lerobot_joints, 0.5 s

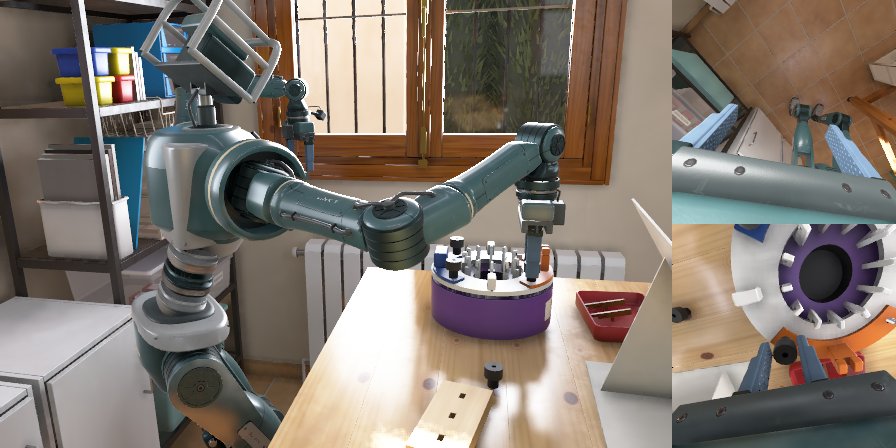R joints 69 77 -49 86 -97 111 -131, 412 -521 123, -1 -1 -100, 68 73 -2, 32. L joints -20 124 31 111 122 -85 35, 384 325 186, 0 0 -100, 0 -100 0, 110. Torso joints 392. Base. Camera -310 -1176 465, 46 85 -27, 88 -48 -3
{"right_j1.pos": 69.2, "right_j2.pos": 77.3, "right_j3.pos": -49.2, "right_j4.pos": 85.9, "right_j5.pos": -96.7, "right_j6.pos": 110.9, "right_j7.pos": -131.3, "right_grip.pos": 29, "left_j1.pos": -20.0, "left_j2.pos": 123.9, "left_j3.pos": 30.6, "left_j4.pos": 111.2, "left_j5.pos": 121.9, "left_j6.pos": -84.7, "left_j7.pos": 34.6, "left_grip.pos": 100, "t1.pos": 392.1, "forward.pos": 0.0, "left.pos": 0.0, "turn_left.pos": 0.0}

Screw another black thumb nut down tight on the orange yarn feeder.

{"right_j1.pos": 68.5, "right_j2.pos": 77.3, "right_j3.pos": -48.4, "right_j4.pos": 85.8, "right_j5.pos": -96.6, "right_j6.pos": 111.0, "right_j7.pos": -136.7, "right_grip.pos": 17, "left_j1.pos": -20.0, "left_j2.pos": 123.9, "left_j3.pos": 30.7, "left_j4.pos": 111.3, "left_j5.pos": 121.9, "left_j6.pos": -84.7, "left_j7.pos": 34.7, "left_grip.pos": 100, "t1.pos": 392.1, "forward.pos": -0.1, "left.pos": -0.1, "turn_left.pos": 0.0}
